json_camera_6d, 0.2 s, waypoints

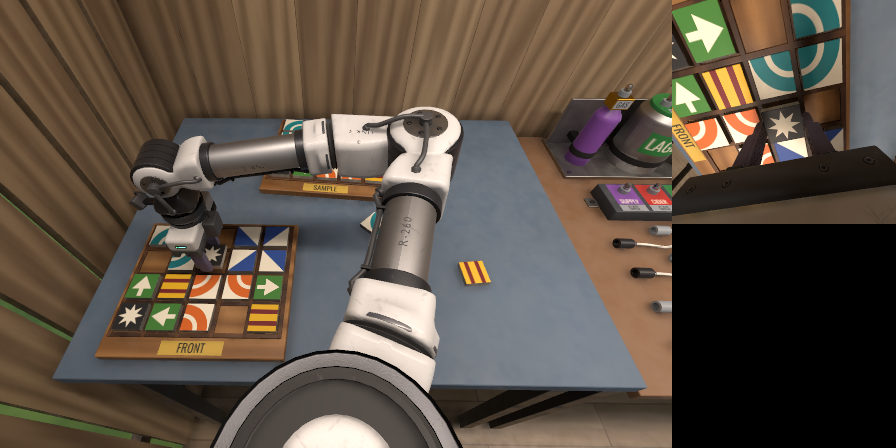R -248 57 642, 0 61 80, 1 -80 61, 49. Base. Head 0 52. Camera 595, 0 -62 -79
{"arm": {"position": [-0.248, 0.057, 0.642], "rotation": [-1.000, -0.006, 0.002, 0.006, -0.795, 0.606], "gripper": 0.049}, "base": [0.000, 0.000, 0.000], "head": [0.001, 0.907]}

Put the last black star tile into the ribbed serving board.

{"arm": {"position": [-0.248, 0.060, 0.647], "rotation": [-1.000, -0.012, 0.007, 0.014, -0.795, 0.606], "gripper": 0.039}, "base": [0.000, 0.000, 0.000], "head": [0.001, 0.908]}
